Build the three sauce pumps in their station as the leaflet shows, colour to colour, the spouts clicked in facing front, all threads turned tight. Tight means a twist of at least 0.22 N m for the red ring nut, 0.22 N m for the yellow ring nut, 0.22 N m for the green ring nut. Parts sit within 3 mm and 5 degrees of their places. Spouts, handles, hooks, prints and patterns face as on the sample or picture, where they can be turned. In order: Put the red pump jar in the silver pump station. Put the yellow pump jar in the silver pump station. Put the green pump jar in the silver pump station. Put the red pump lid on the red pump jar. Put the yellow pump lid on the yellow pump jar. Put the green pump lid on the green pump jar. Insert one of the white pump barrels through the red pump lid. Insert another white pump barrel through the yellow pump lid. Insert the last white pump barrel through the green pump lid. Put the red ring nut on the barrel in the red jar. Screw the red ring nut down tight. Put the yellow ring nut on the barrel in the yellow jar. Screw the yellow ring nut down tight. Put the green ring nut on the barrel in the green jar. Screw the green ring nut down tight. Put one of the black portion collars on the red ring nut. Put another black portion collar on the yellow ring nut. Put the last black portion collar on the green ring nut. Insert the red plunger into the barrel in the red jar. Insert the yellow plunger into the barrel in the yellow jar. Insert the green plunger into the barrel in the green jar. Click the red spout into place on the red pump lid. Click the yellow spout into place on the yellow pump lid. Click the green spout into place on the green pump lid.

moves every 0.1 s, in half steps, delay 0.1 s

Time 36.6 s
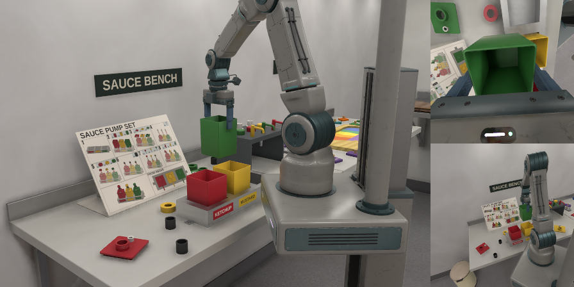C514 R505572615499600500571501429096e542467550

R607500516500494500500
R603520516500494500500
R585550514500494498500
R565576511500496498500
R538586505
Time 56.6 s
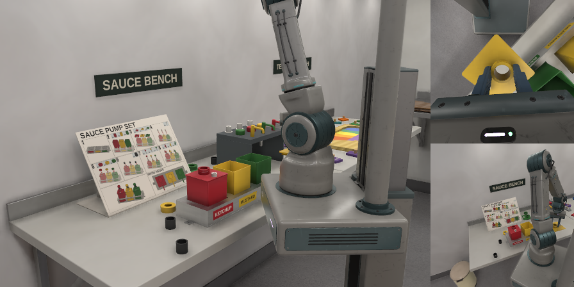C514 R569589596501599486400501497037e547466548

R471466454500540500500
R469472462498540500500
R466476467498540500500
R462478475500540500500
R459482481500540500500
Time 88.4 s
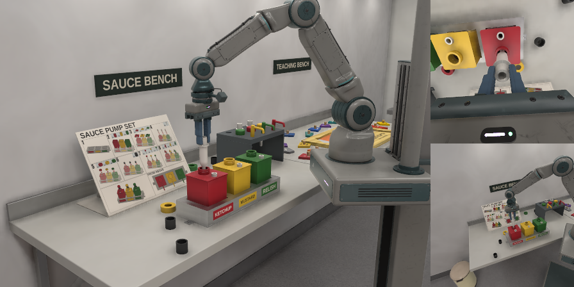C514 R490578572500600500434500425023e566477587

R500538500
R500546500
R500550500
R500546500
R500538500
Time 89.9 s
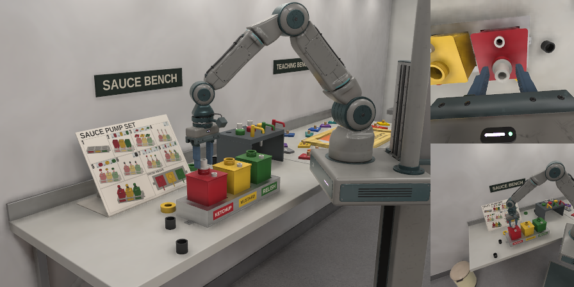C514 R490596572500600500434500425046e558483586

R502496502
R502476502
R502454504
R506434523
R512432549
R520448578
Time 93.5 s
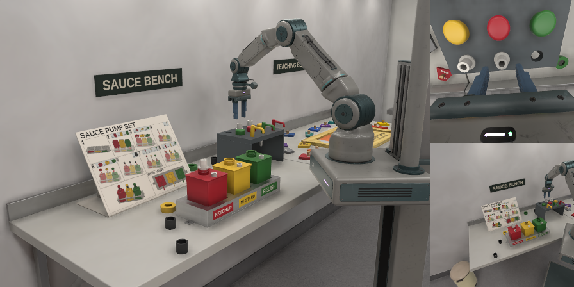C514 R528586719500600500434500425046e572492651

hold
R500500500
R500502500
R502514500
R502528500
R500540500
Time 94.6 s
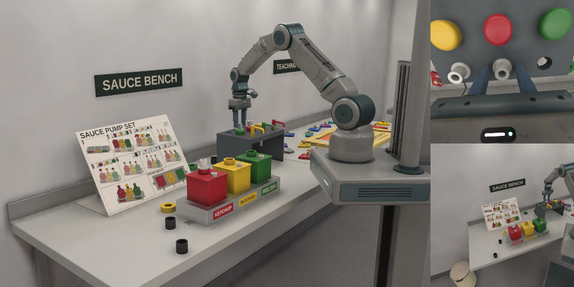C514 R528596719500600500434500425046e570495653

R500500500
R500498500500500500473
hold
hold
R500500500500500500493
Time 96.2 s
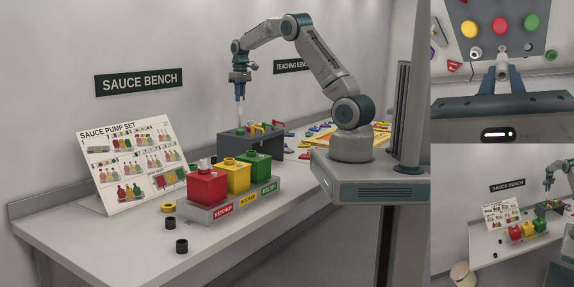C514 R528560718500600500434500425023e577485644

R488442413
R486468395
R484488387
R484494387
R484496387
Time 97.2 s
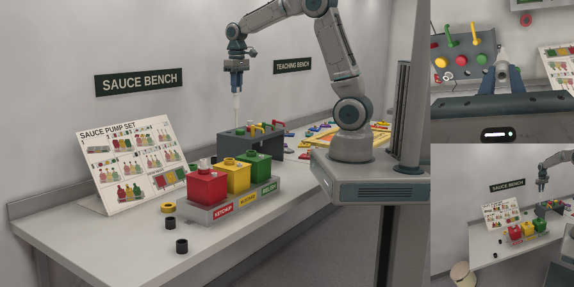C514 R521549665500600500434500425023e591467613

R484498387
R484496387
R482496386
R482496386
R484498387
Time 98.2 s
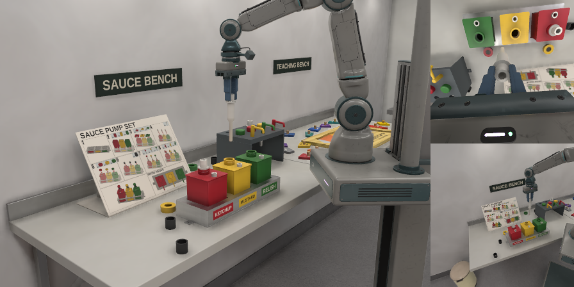C514 R513549606500600500434500425023e597464600

R494540451
R498538478
R498524494
hold
R500500500
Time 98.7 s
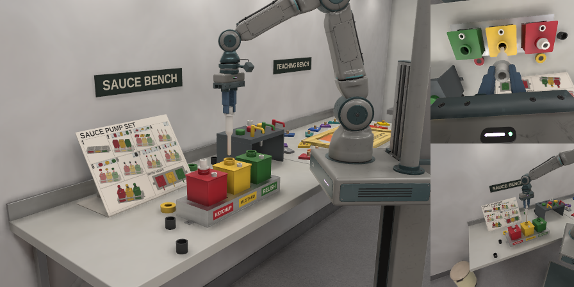C514 R512558597500600500434500425023e593465599

hold
hold
hold
R502518500
R502540500
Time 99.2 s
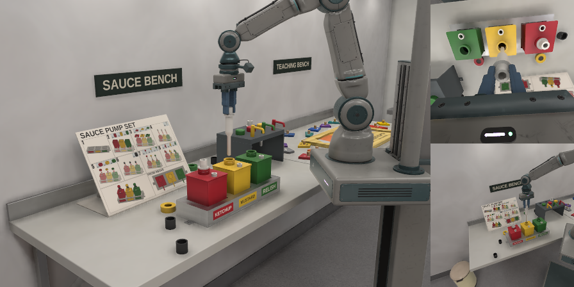C514 R511558597500600500434500425023e593465599

R500564500
R500574500
R500572500
R500560500
R500546500
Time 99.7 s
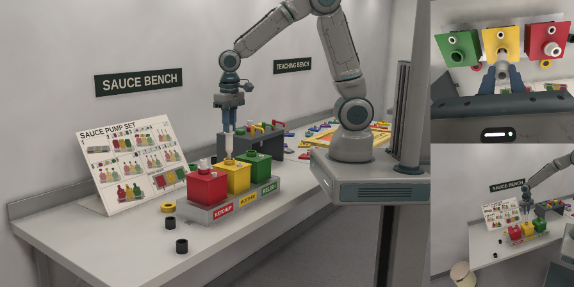C514 R512576597500600500434500425023e585467600

R500538500
R502536500
R502538500
R500544500
R500550500
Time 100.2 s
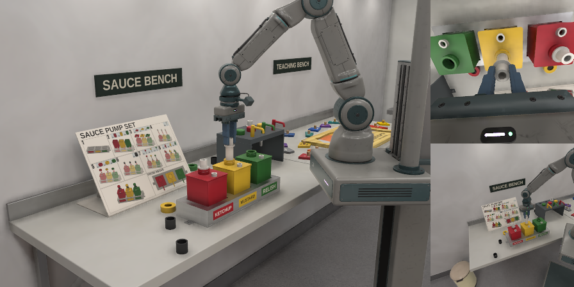C514 R512585597500600500434500425023e580469600

R500548500
R500538500
R500526500
R500520500
hold
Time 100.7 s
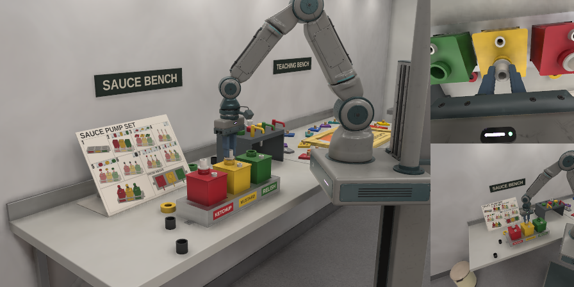C514 R512595597500600500434500425023e573472600

hold
hold
R500502500500500498523
hold
hold
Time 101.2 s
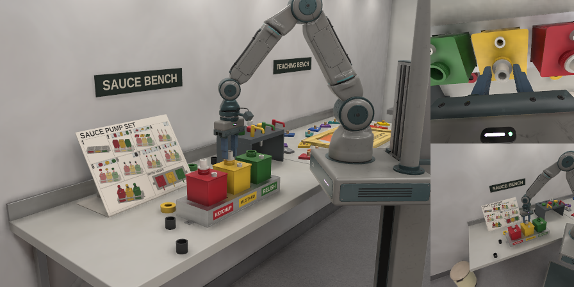C514 R512596596501600500434500425046e572473600

hold
R500486500
R500464500
R504448520
R512444555
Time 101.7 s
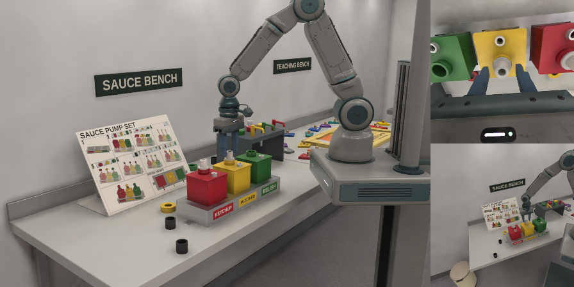C514 R512592597501600500434500425046e574472600

R518450588
R522462606
R524472610
R524478610500500500500
R524482612
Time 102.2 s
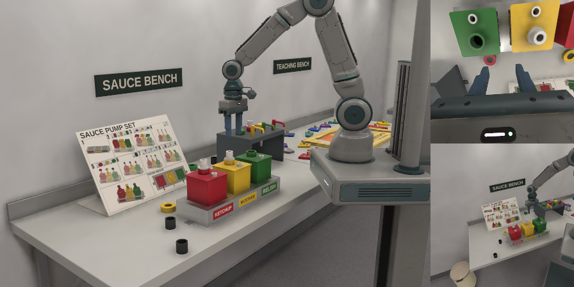C514 R517581621501600500434500425046e584468605

R526486612
R526488612
R524492610e503506538
R524494612
R524496614
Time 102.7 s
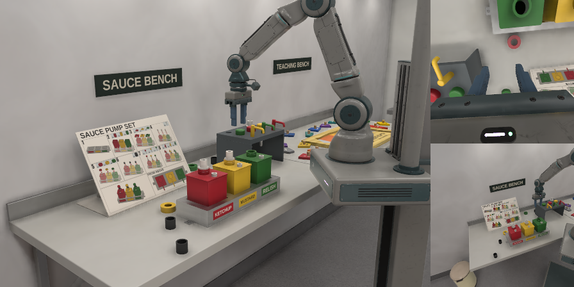C514 R523578650500600499434500425046e586468614

R524496612
R526496612
R526496612
R526496612
R524498612
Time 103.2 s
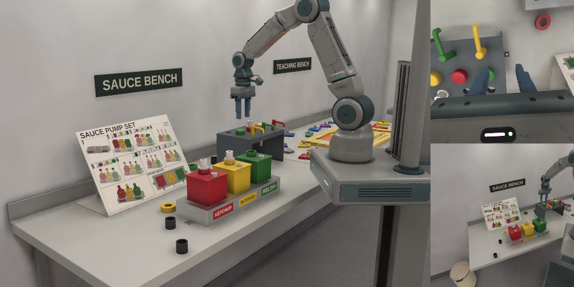C514 R530577682500600499434500425046e583473628

R526500612
R526504612
R524508612502500502500
R524512612
R524516612
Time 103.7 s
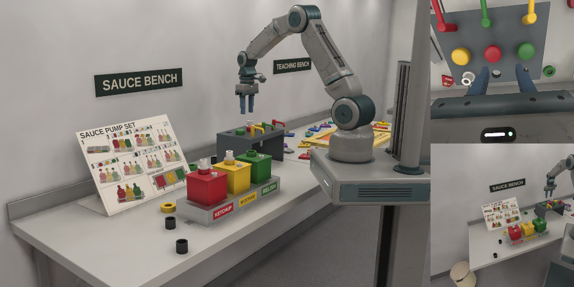C514 R536578708500600500434500425046e581480641

R524520604
R521522594
R517524573
R510526549
R504522526
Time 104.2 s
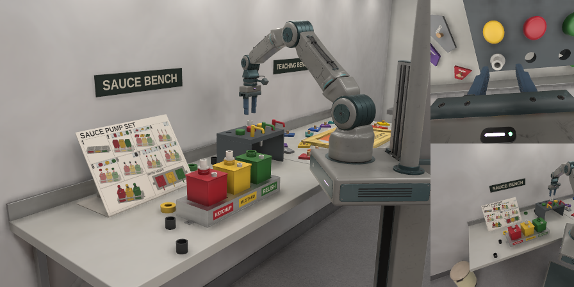C514 R541584733500600500434500425046e579495659

R501510510
hold
hold
hold
R500514498
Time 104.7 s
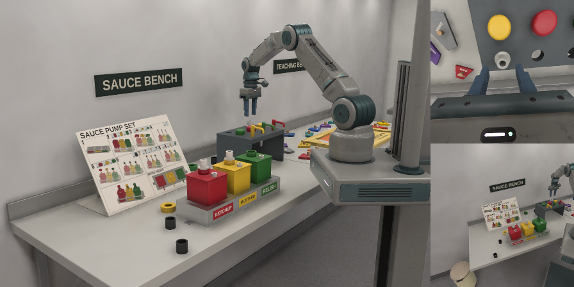C514 R541585734500600500434500425046e579496660

R500530498
R500542498
R500544500
R500538500
R500530500
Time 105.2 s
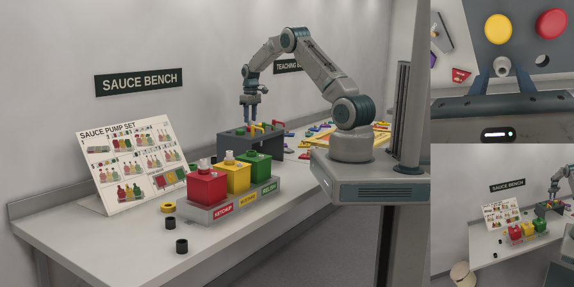C514 R542594734500600500434500425046e578498662

R500516500
hold
hold
R500498500500500500473
hold
hold
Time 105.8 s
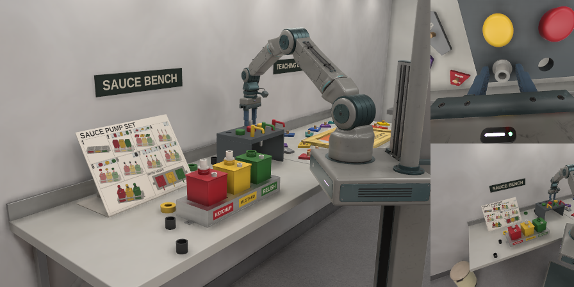C514 R541597734500600500434500425044e577500663

R500500500500500500493
R500498500
R500480498
R500458500500500500504
R500430500
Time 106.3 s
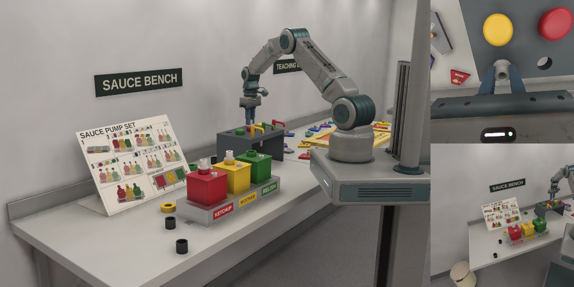C514 R541594734500600500434500425023e577499662

R500414500
R500400498
R500398498
R500396500
R500398500
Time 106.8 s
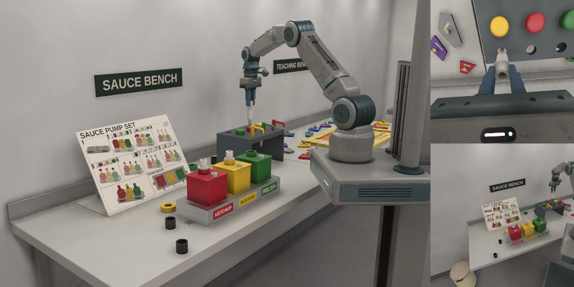C514 R541568734500600500434500425023e581492657

R500396498
R501396492
R500398478
R497408458
R493430433
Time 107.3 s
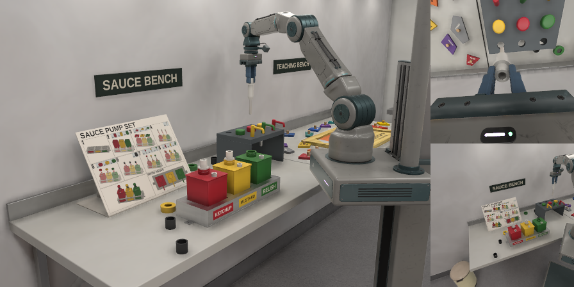C514 R541542730500600500434500425023e583486651

R493456411
R491486399
R492506395
R492518395
R492518395
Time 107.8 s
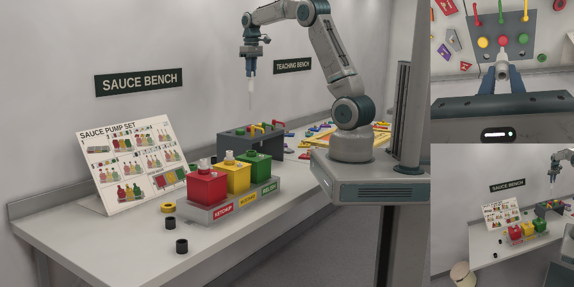C514 R539538705500600500434500425023e589473632

R492518395
R492518395
R492520395
R492518395
R492518395
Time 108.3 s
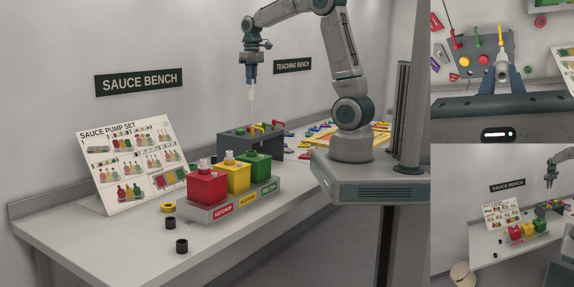C514 R537543680500600500434500425023e596467618

R492518397
R492518397
R492518395
R492520395
R492520395
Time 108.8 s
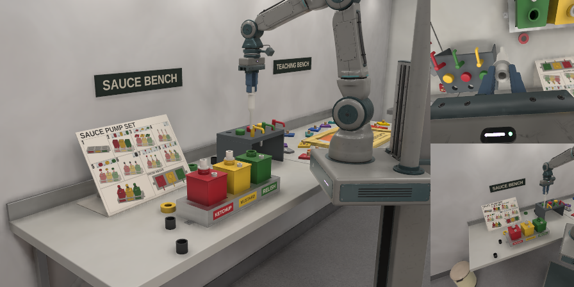C514 R535548653500600500434500425023e605463606

R492520397
R491520399
R493522409
R494524425
R496524448
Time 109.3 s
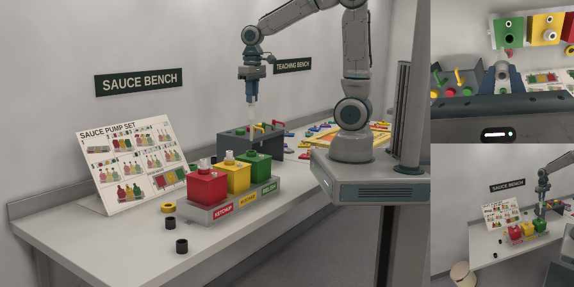C514 R533554627500600500434500425023e611462600

R496522468
R499516484
hold
hold
hold
R500518500
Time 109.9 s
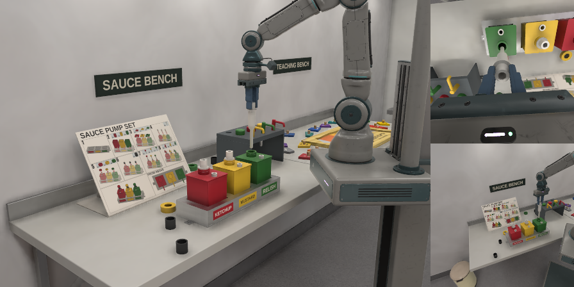C514 R533558621500600500434500425023e610462599

R500540500
R500562500
R500574500
R500572500
R500560500
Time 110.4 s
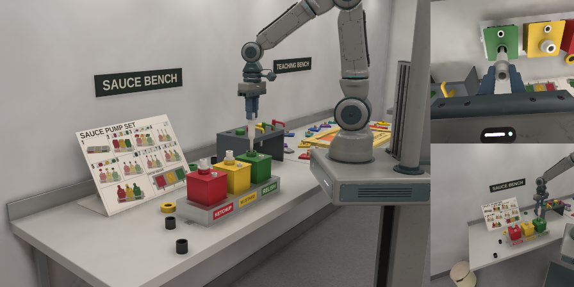C514 R533571621500600500434500425023e603463602

R500546500
R502538500500500500500
R502536500
R500538500
R500546500e468508522
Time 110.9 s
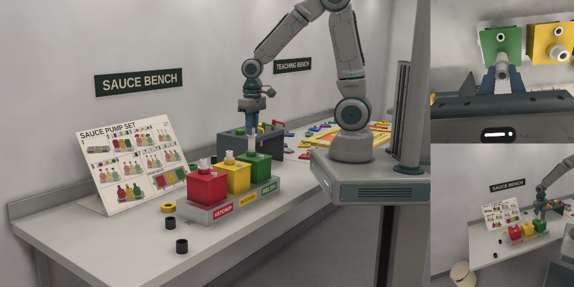C514 R533582621500600500434500425023e597464605

R500550500
R500546502
R500538500
R500528500
R500518500
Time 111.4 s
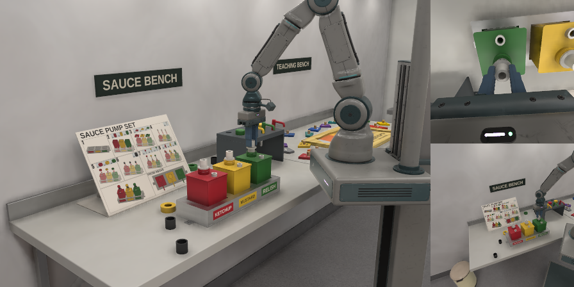C514 R533594621500600500434500425023e588467610

R500508500
R500502498
hold
R500500500
R500500500500500500523
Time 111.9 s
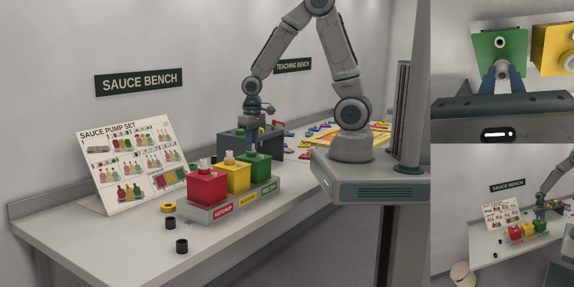C514 R533596621500600500434500425023e587468610

hold
hold
hold
R500496500
R500478500
R498458502500498500526
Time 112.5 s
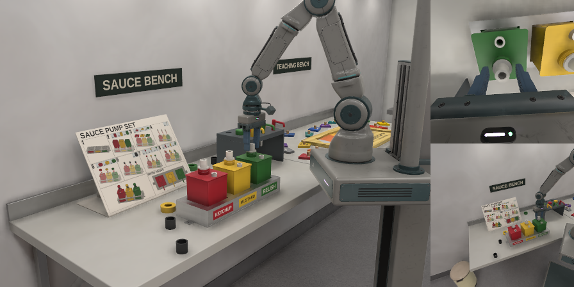C514 R533595621500600500434500425046e587468610

R489458511500486500500
R478474520500472500500
R470494528500464500500
R470506528500462500500
R470514528500462500500
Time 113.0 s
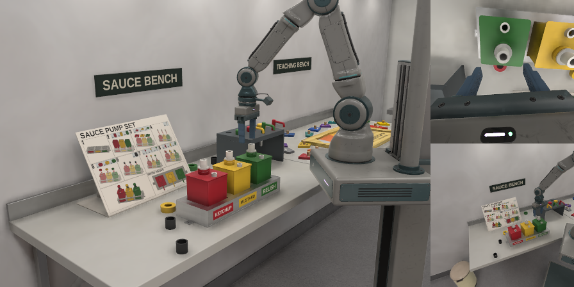C514 R528589625500600500450500413072e590467610

R470516528500462500500
R470516528500460500500
R470514528500460500500
R470514528500462500500
R470516526500462500500
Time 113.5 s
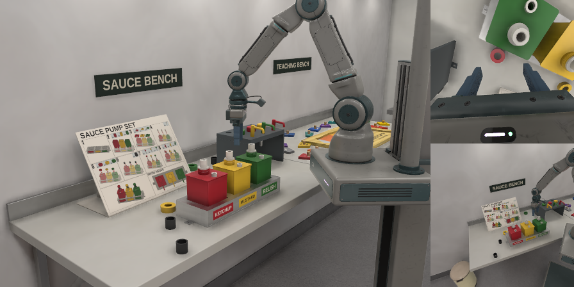C514 R520593632500600500483500401072e582471617

R470516526502462500500
R472516526502462500500
R474514524500462500500
R476514522500462500500
R478514520500462502500
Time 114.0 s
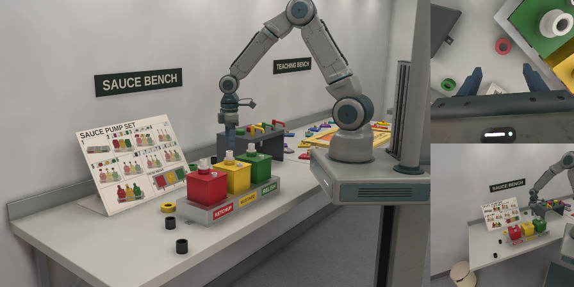C514 R513597640501600500521500402072e574477626

R481516517500462502500
R483516515500462500500e490518529
R485516513500462500500e490518529
R487514511500460500500e492516525
R489514509500460500500
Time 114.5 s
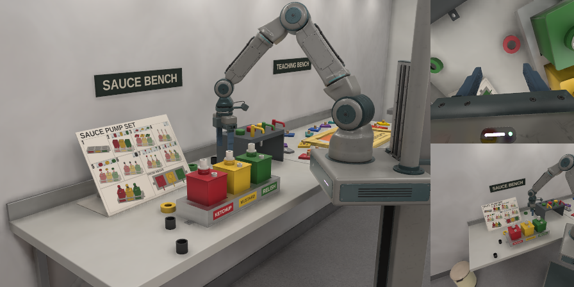C514 R508601643500600500554500416072e571481633

R494516506500462500500
R496516504500462500500
R500516502502462500500
R500516500500462500500
R502514498500462502500
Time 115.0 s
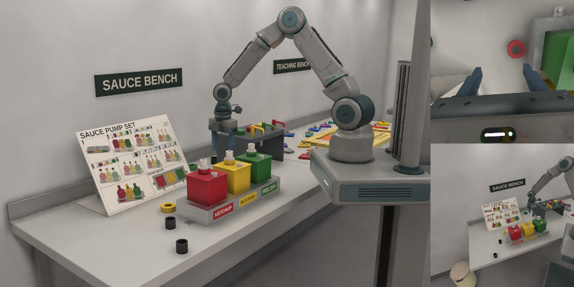C514 R507605644500600500579500439072e570484637

R506514496500462500500
R509516493500462500500
R511516491500462500500
R511516491500462500500
R511514491500462500500
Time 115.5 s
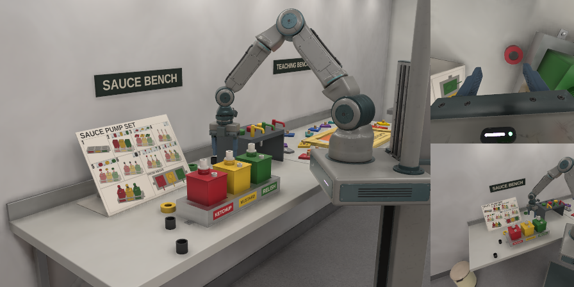C514 R509609643500600500594500467072e570486640

R513516491500462500500
R513516489500462500500
R513516489500462500500
R511516489500460500500
R511518491500462500500
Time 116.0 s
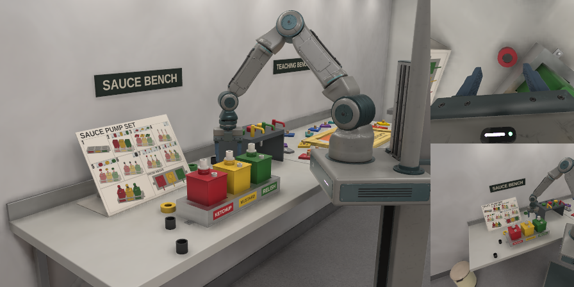C514 R512613640500600500600500504072e570488643

R513524491500462500500
R511538491500466500500
R509550493500472500500
R504550494500482500500
R504542496500492500500
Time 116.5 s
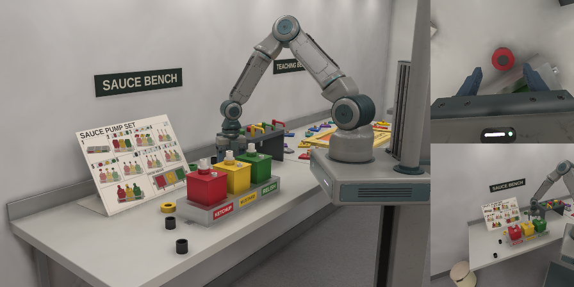C514 R515622638500600500595500530072e567491646

R502524498
hold
hold
hold
R498520502
R498540502
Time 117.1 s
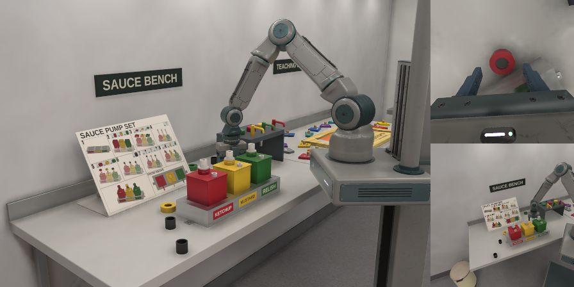C514 R515627638500600500595500532072e564494646

R498548500
R500538500
R500522500
hold
R500500500
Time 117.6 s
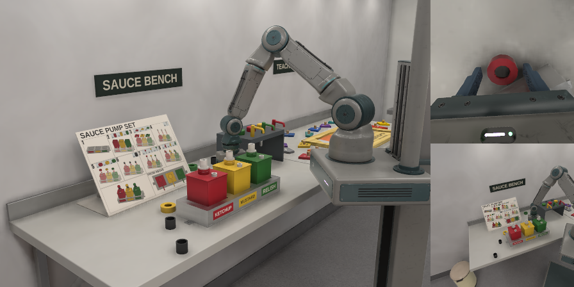C514 R515636638500600500595500532072e558500647

R502498500500500500474
R500500500
hold
R500500500498500500492
R498498498
